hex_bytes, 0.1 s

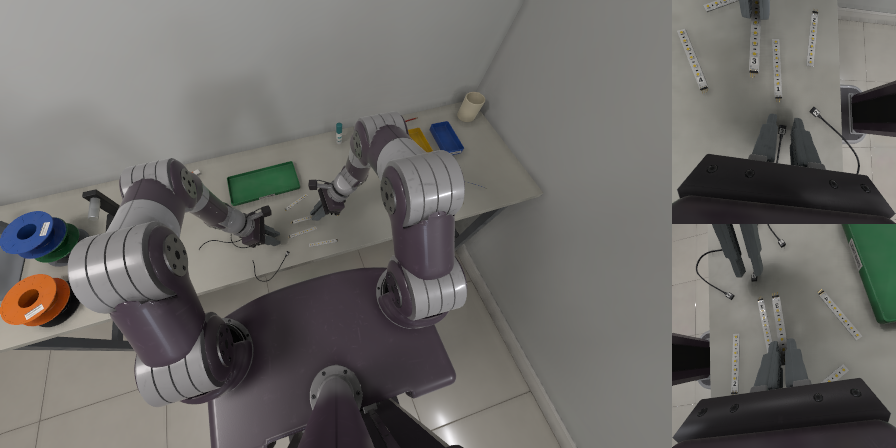R -68 803 429, -55 82 -17, -29 0 96, 11. L -205 817 346, 49 87 7, 15 -1 -99, 22. Camera 849, 0 90 44, 100 0 0

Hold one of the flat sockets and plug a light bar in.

800800800800800800FFF7E87FE82F800800800C41
